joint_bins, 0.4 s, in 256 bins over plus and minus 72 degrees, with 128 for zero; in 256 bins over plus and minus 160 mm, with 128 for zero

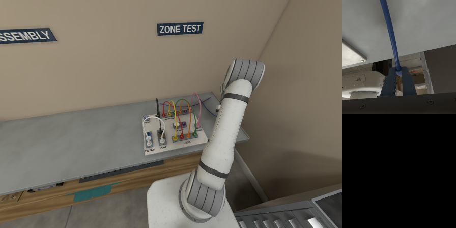R joints 37 41 93 -15 85 -16, 384 -317 94, -63 16 -76, -24 -97 0, 10. Torso joints 462. Base. Head -13 46. Camera 2 132 675, 68 -16 -72, -22 -97 0

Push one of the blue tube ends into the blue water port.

130 125 109 153 139 158 1 128 128 128 128 128 128
